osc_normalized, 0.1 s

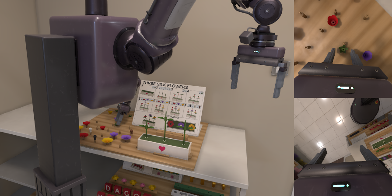R 290 -439 458, 0 0 -100, 0 100 0, 110. L 456 415 42, -30 17 -94, 49 87 0, 50. Base. Camera -395 -692 622, 68 68 -29, 71 -70 3

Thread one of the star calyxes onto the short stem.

[0.000, 0.000, 0.000, 0.000, 0.000, 0.000, -1.00, -0.009, 0.006, -0.023, 0.000, 0.000, 0.000, 0.13, 0.000, 0.000, 0.000]
